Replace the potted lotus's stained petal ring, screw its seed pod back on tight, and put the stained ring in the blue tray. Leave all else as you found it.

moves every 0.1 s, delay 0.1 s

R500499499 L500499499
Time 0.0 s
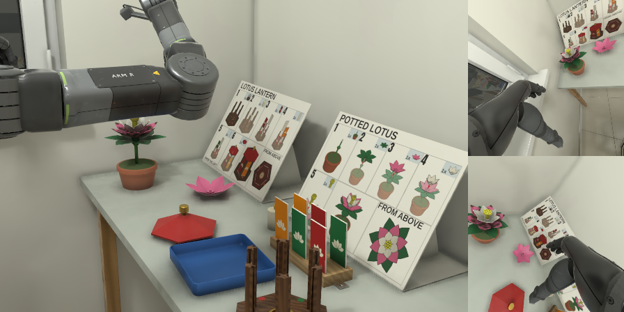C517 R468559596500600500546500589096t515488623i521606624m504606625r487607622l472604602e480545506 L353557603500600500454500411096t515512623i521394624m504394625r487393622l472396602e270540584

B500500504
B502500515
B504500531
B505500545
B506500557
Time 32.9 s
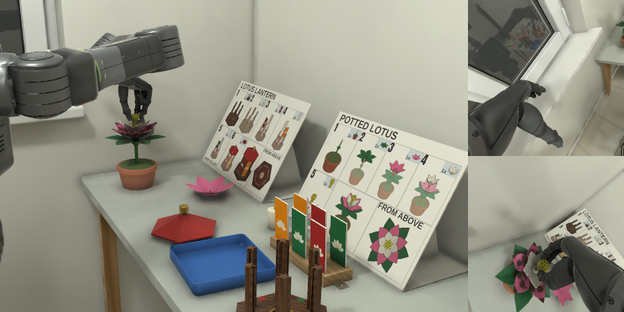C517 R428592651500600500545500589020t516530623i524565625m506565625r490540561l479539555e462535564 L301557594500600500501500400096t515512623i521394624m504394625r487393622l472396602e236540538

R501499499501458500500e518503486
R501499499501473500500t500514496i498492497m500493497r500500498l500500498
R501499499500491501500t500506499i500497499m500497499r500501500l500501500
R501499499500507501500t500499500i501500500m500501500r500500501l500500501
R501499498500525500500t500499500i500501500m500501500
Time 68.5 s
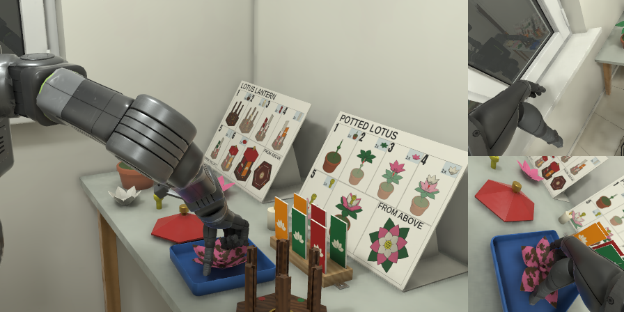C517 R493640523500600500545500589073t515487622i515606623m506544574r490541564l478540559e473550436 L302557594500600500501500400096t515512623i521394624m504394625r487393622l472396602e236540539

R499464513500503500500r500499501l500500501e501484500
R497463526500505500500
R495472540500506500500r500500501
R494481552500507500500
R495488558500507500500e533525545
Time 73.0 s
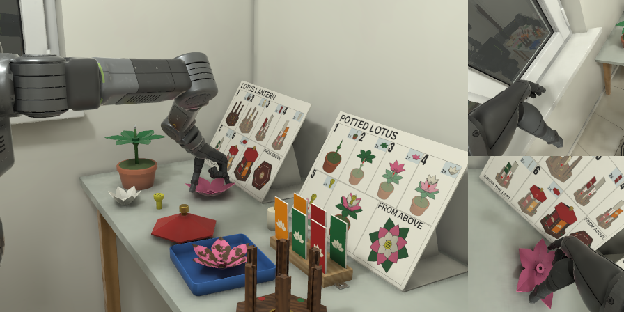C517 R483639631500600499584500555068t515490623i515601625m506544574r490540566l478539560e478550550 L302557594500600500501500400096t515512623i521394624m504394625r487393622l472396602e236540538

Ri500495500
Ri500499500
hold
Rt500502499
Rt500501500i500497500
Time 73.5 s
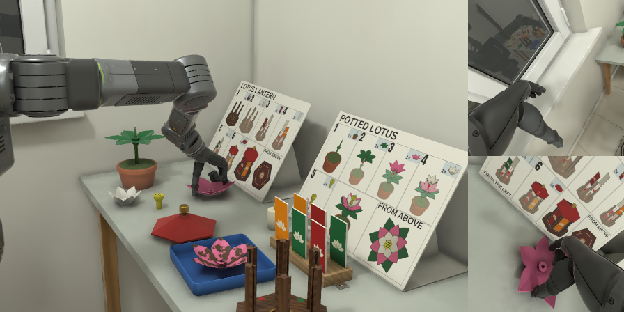C517 R483641631500600500584500555058t515496624i515595625m506544574r490540566l478539560e477551551 L301557594500600500501500400096t515512623i521394624m504394625r487393622l472396602e236540538

Rt500506501i500491501m500500499r500500499l501500499
Rt500512502i501486501m500500497r500500497l501500497
Rt500513502i501486501
Rt500512501m500500497r500500497
Rt500511501i500490501m500500497r500500497l501500498
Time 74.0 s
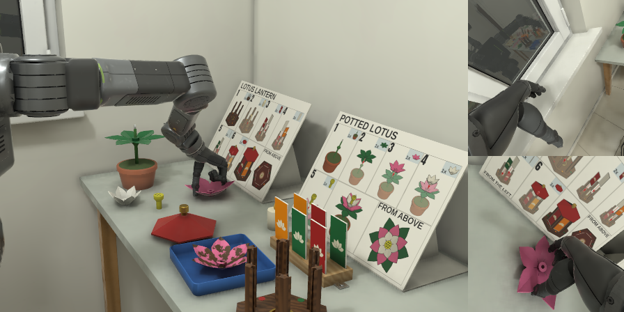C517 R483641631500600500584500555053t515499625i515590626m506544571r490540563l479540557e477551551 L302557594500600500501500400096t515512623i521394624m504394625r487393622l472396602e236540538

Rt500510501m500500497l501500498
R500495499t500509501i500491501m500500497r500500497l500500498
R500487499t500510501i500490500m500500497r500500497l500500498
R497474500501498500500t501514501i501487500m500500497l500500498
R494461501501495500500t501515501i501486500m500500497r500501497l500501498
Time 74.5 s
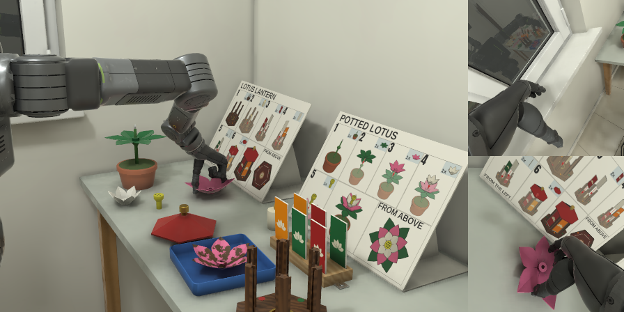C517 R483638631500600500584500555053t515499625i515590626m506544567r490540559l479540554e478550550 L302557594500600500501500400096t515512623i521394624m504394625r487393622l472396602e236540538

R487453504500492500500t501513501i501488501m500500497l500501498
R478451507499489500500t500510501i500492501m500501498e504477496
R469453511500488500500t500507500i500494500r499501499l500501499e499477501
R464456512500488500500i500493500r499502500
R460459514500488500500t500512501i500489500
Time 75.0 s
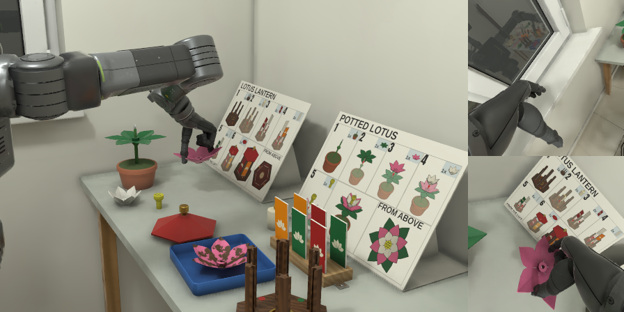C517 R473615635500600501573500568054t515499625i515590626m506545563r490541557l478541552e481540547 L302557594500600500501500400096t515512623i521394624m504394625r487393622l472396602e236540539

R458463515500488500500t500509501i500492500r500502499
R457466515500489500500t500507501i500494501r500501499
R455468515500488500500t500504501i500497501m500500501r500500501l500500501
R453470516500488500500t500503501i500498501m500499502r500499502l501499502
R453473517500488500500t500503500m500499504r500499503l501499503
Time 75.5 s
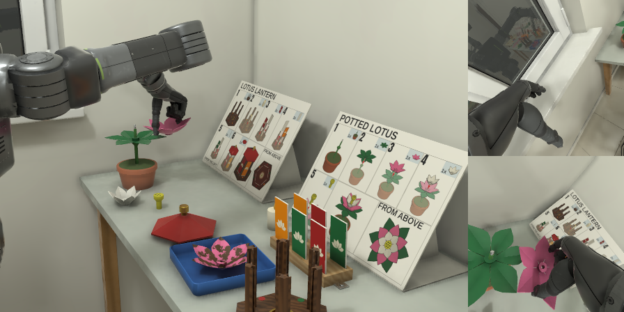C517 R451597643500600500557499582055t515498625i515591626m506545564r490543557l478541552e475532553 L301557594500600500501500400096t515512623i521394624m504394625r487393622l472396602e236540539

R453477517500489501500t501507501i501493500
R453483516500489501500t501513501i501488500m500500501
R461493513500491500500t501515501i501486500m500501498r500500498l500501498
R478505507500494500500t500511501i500490500m500500497r500501497
R491510503t500508501i500494501m500500497
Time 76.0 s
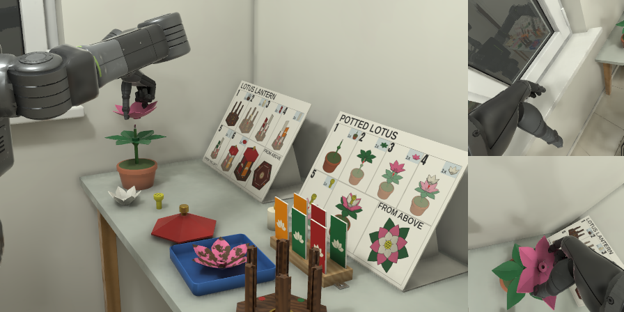C517 R429590651500600500541500591053t515499625i515589625m506544566r490542559l478541553e463529562 L301557594500600500501500400096t515512623i521394624m504394625r487393622l472396602e236540539

Rt500505501i500496501m500500499
Rt500504501i500497501m500500501r500500501l500500501
Rt500503500i500497500m500500503r500499502l500499502
Rt500508501i501493500
Rt500513501i501488500m500500501l501500500
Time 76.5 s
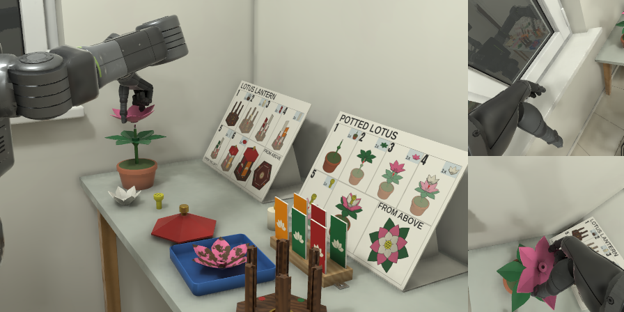C517 R428592652500600500540500592055t515498624i515591626m506544566r490542559l478541553e461530563 L301557594500600500501500400096t515512623i521394624m504394625r487393622l472396602e236540538

Rm500500498r500501498l501501499
Rt500509501i500493501l500501498
Rt500506501i500495501
R501499498t500504501i500497501
Rt500503500i500497500m500500502r500499502l501499501
R501499499t500508501i500493500l501499502
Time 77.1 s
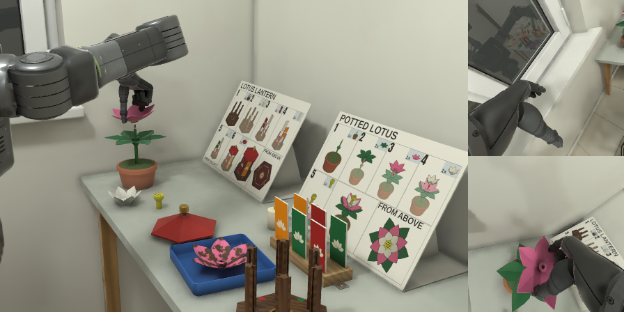C517 R428592652500600500540500592054t515498625i515590626m506544564r490543557l478542552e462530563 L301557594500600500501500400096t515512623i521394624m504394625r487393622l472396602e236540538

Rt501513501i501488500m500500501r500500501l501500501
Rm500501498r500501498l500501499
Rt500509501i500492501
Rt500505501i500496501
R500501499t501504500i500498500m500499501r500499501l500499501
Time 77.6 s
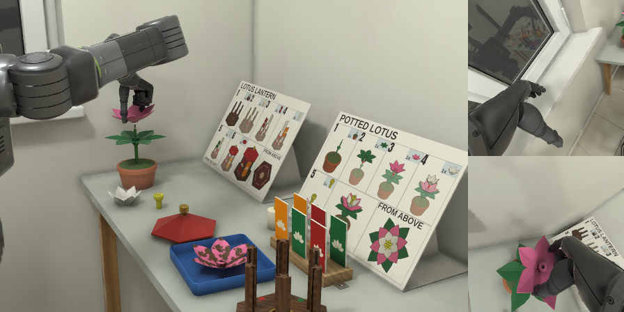C517 R428592652500600500540500592053t515499625i515589625m506545564r490543557l478542552e462530563 L301557594500600500501500400096t515512623i521394624m504394625r487393622l472396602e236540539

R500502499t500504500m500499502r500499502
R501504499t500508501i500493500l501499502
R501504499m500501500r499500500l501500500
R501505499t500505501i500495501m500500499
R500505499t500504501i500497501m500500501
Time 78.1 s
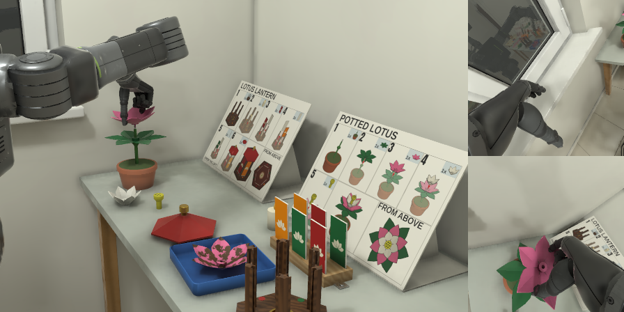C517 R428594652500600500540500592053t515499625i515590625m506544566r490542559l479541553e462531563 L301557594500600500501500400096t515512623i521394624m504394625r487393622l472396602e236540539

R500505499t500503500i500498500r500500501l500500501
R500505499t500504500i500496500m500500503r500500502l500499502e498499501
R500505499t500509501i500492501m500500501
R500504499500501500500i500491501m500500499r500500499l500500499
R500505499t500506501i500494501m500500497r500501498
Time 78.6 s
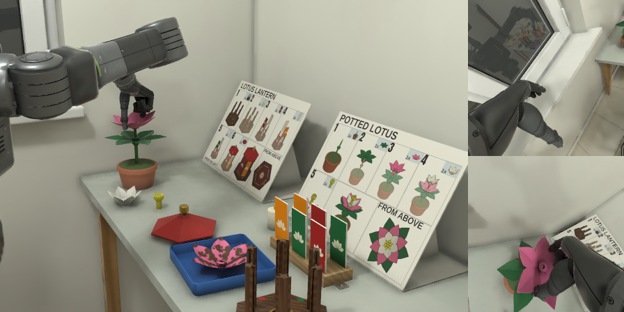C517 R428597652500600500540500591054t515498624i515590625m506544568r490542560l478540555e461532564 L301557594500600500501500400096t515512623i521394624m504394625r487393622l472396602e236540538

R501505499i500495500m500500498
R501505499t501507501i501494500l501501499
R501505499t501509501i501491500m500500499r500500499
R500505499t500508501i500493501r500500498l500501499
R500505499t500506501i500496501r500500499
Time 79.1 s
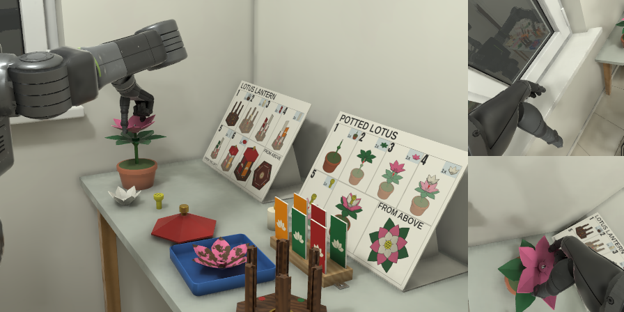C517 R428600652500600500541500591053t515498625i515589625m506544565r490542558l479541553e461533564 L301557594500600500501500400096t515512623i521394624m504394625r487393622l472396602e236540538

R500505499t500504500i500497500m500500501r500500501l500500501
R501505499t500505500i500495500m500500502l501499502
R500505499500501500500t500509501i500491500l501499501
R500504499t500508501i500493501m500500499r500500499l500500499
Rt500505501i500496501m500500499
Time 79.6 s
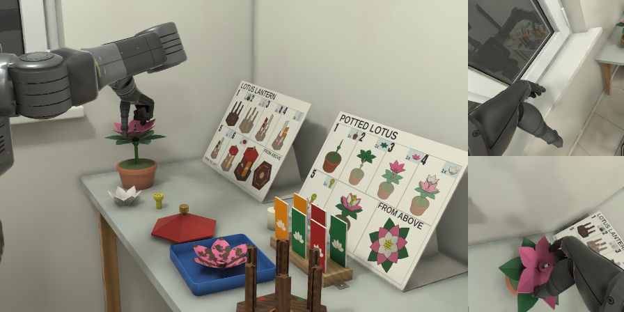C517 R428604652500600500542500591054t515498624i515590625m506544566r490542559l479541553e460535565 L301557594500600500501500400096t515512623i521394624m504394625r487393622l472396602e236540538

Rt500503501i500497501r500499500l501500500
Ri500498500m500500502r500499502l501499502
Rt501506501i501495500
Rt501509501i501491500r500500501l500500501
Rt501506501i501496501m500500502r500500501l500500501
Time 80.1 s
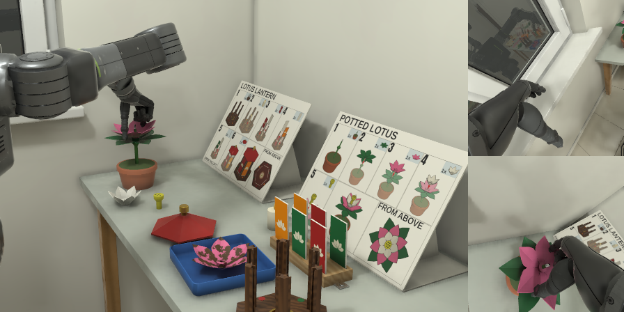C517 R428604652500600500542500591054t515498625i515591625m506544566r490541559l479540554e460535565 L301557594500600500501500400096t515512623i521394624m504394625r487393622l472396602e236540538

R501499499t500497500i500506501m500499504r500499503l500500503
Rt500491499i500512500m500500506r500498504
Rt500490498i500514497m500500506r500498504l500500503
R500499499t501491498i500512497r500500502
Rt500496499i500506498r500500502l500500502
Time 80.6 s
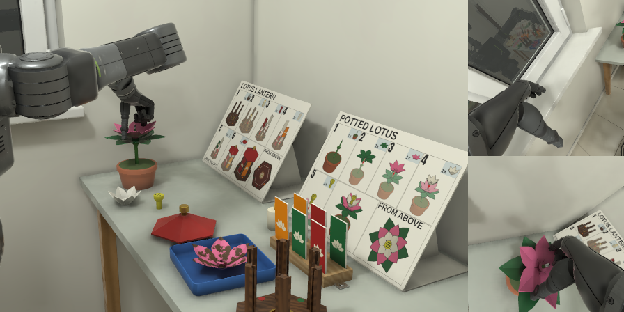C517 R428604652500600500542501591067t515491624i515601625m506544573r490539564l478540557e460535565 L301557594500600500501500400096t515512623i521394624m504394625r487393622l472396602e236540538

Rt500499500i500501500
Rr500500502
Rl501499501
hold
hold
R500490499
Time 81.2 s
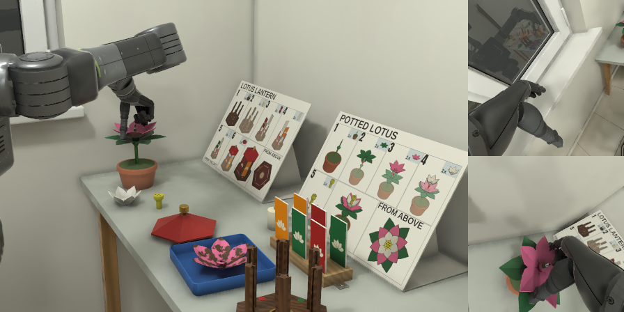C517 R428604652500600500542500591072t515488623i515606624m506544574r490540566l479539560e460535565 L301557594500600500501500400096t515512623i521394624m504394625r487393622l472396602e236540538

R500479499
R500465495501502500500
R500457489500505500500t500503501i500497501
R499459475500508500500t500508502i500492502
R498470461500511500500t500511501i500489501
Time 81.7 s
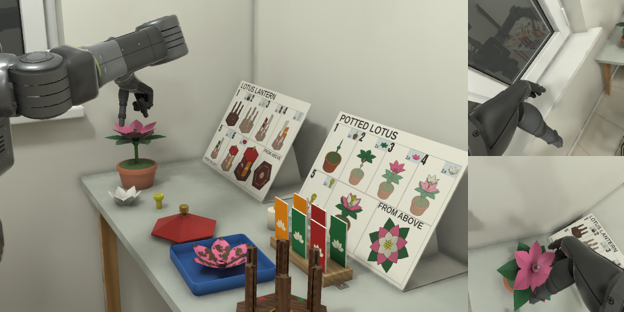C517 R428592650500600500545500589072t515488623i515605624m506544574r490540567l479539560e462529563 L301557594500600500501500400096t515512623i521394624m504394625r487393622l472396602e236540538

R498487451500512500500t500506501i500493501
R497502447499512500500t500503500i500495500
R498520451499511500500i500498500e513500489
R498532457499511500500t500505501i500494501m500500499r500501499l500500499
R498543465499512500500t500501500i499500500m500499500r500501500l500500499
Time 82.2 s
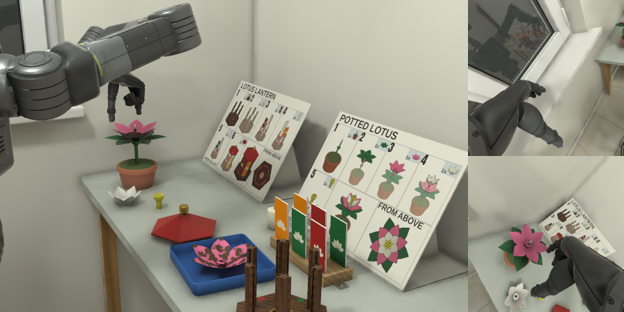C517 R426588627500600501561499579056t515498625i515593625m506544575r490540567l479539560e470524555 L301557594500600500501500400096t515512623i521394624m504394625r487393622l472396602e236540538

R498548472499512500500i500498500
R499551480499512500500t500505500i500494500m500500498r500500498l500500499
R500552486499512500500t500512501i501487501m500500497r500500497l500500497
R500552491500511500500t500498500i500503500m500501500r500499500l500500501
R500547494500509500500t500496499i500508499m500500502r500500502
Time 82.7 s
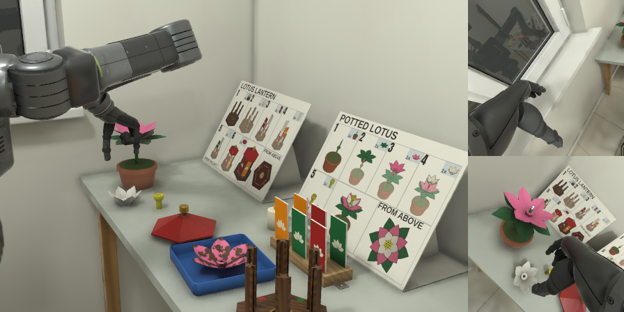C517 R426612615500600500577500564045t515504625i515585626m506543572r490540564l479539558e468534559 L301557594500600500501500400096t515512623i521394624m504394625r487393622l472396602e236540539

R500537496500506500500l500500502
R500524498500503500500
R500512499
hold
hold
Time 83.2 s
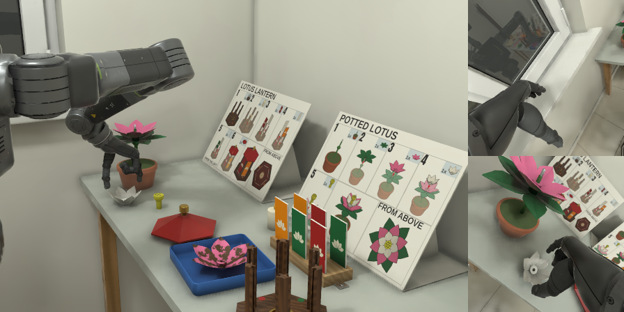C517 R425629613500600500582500557053t515500624i515593625m506543574r490540566l479539559e464544563 L301557594500600500501500400096t515512623i521394624m504394625r487393622l472396602e236540539

hold
hold
R501506500
R501514501
R501520500
R500520499t500503500i500496500
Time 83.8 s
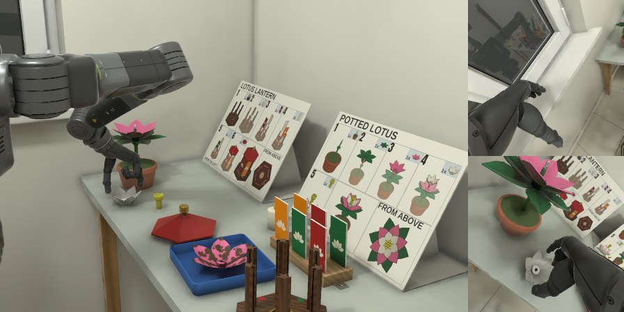C517 R426633614500600500582500557053t515500624i515593625m506543574r490540566l478539559e464546563 L301557594500600500501500400096t515512623i521394624m504394625r487393622l472396602e236540539

R500516499501499500500t500509500i500491500
R500510499t500502500i500498500
Rt500506500i500494500m500500499r500500499l500500499
R500501499500500500500t500502500i500497500m499500500l501500500
Rt500504500i500494500m499500500
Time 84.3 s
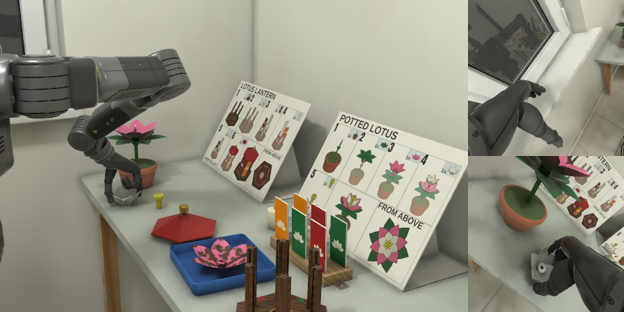C517 R425640614500600500582500557043t515507624i515586625m506543574r490540566l478539559e462550564 L301557594500600500501500400096t515512623i521394624m504394625r487393622l472396602e236540539

Rt500504500l500500501
Rt500504500m501500500
Rt500501500i500498500
Rt500506500i500492500m501500499r500500499l500500499
Rt501511499i501486499m500500497r500500497l501500497
